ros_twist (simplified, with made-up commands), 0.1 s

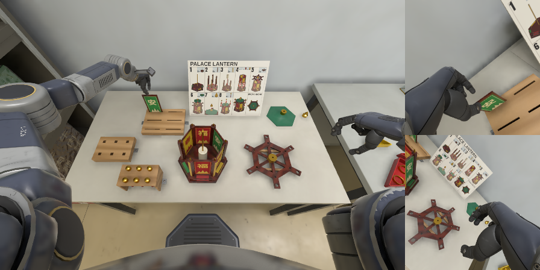R 347 -430 333, 0 1 -100, 97 26 1, 52, tips 15 13 124, 24 80 125, 7 80 125, -10 41 66, -21 39 59. L 721 272 198, -1 0 -100, -100 8 1, 11, tips 15 -28 124, 15 -66 125, 6 -43 74, -10 -40 66, -22 -39 60. Base. Head 0 57. Camera 103 -1 750, 54 0 -84, 0 -100 0

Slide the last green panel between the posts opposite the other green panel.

right_twist: {linear: {x: 0.000, y: 0.000, z: 0.000}, angular: {x: 0.00, y: 0.00, z: 0.00}}
right_gripper: {position: 0.052}
right_thumb: {thumb_x: 0.000, thumb_y: 0.000, thumb_z: 0.000}
right_index: {index_x: 0.000, index_y: 0.000, index_z: 0.000}
right_middle: {middle_x: 0.000, middle_y: 0.000, middle_z: 0.000}
right_ring: {ring_x: 0.000, ring_y: 0.000, ring_z: 0.000}
right_little: {little_x: 0.000, little_y: 0.000, little_z: 0.000}
left_twist: {linear: {x: 0.010, y: 0.008, z: -0.104}, angular: {x: -0.01, y: -0.04, z: 0.22}}
left_gripper: {position: 0.012}
left_thumb: {thumb_x: 0.000, thumb_y: 0.000, thumb_z: 0.000}
left_index: {index_x: 0.000, index_y: 0.000, index_z: 0.000}
left_middle: {middle_x: 0.000, middle_y: 0.000, middle_z: 0.000}
left_ring: {ring_x: 0.000, ring_y: 0.000, ring_z: 0.000}
left_little: {little_x: 0.000, little_y: 0.000, little_z: 0.000}
cmd_vel: {linear: {x: 0.000, y: 0.000}, angular: {z: 0.00}}
head: {pan: 0.00, tilt: 0.00}
